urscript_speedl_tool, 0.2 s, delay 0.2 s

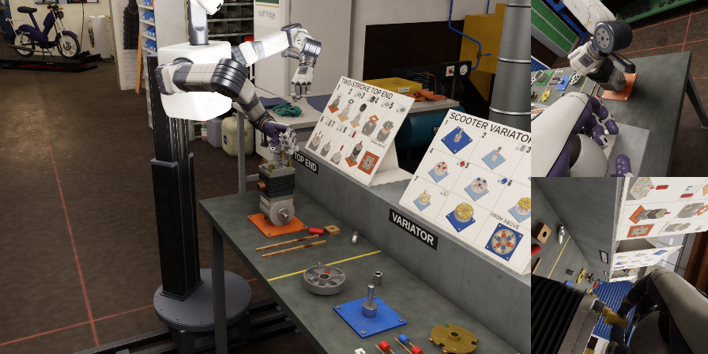R 52 547 1607, -12 34 -93, 99 -3 -14, 2, tips 18 33 107, 18 58 108, 7 44 68, -10 41 60, -21 40 54. L 125 466 2007, -1 100 0, 36 0 93, 15, tips 17 -26 106, 17 -68 107, 7 -43 74, -10 -40 66, -22 -40 59. Base. Camera 787, 0 36 93, 100 1 0

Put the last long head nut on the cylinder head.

speedl(in_tool([0.020, -0.003, 0.007, 0.00, 0.00, 0.00]), a=5) # right
rq_move(254) # right
set_thumb([0.000, 0.000, 0.000]) # right
set_index([0.000, 0.000, 0.000]) # right
set_middle([0.000, 0.000, 0.000]) # right
set_ring([0.000, 0.000, 0.000]) # right
set_little([0.000, 0.000, 0.000]) # right
speedl(in_tool([0.000, 0.000, 0.000, 0.00, 0.00, 0.00]), a=5) # left
rq_move(216) # left
set_thumb([0.000, 0.000, 0.000]) # left
set_index([0.000, 0.000, 0.000]) # left
set_middle([0.000, 0.000, 0.000]) # left
set_ring([0.000, 0.000, 0.000]) # left
set_little([0.000, 0.000, 0.000]) # left
set_base([0.000, 0.000, 0.00])
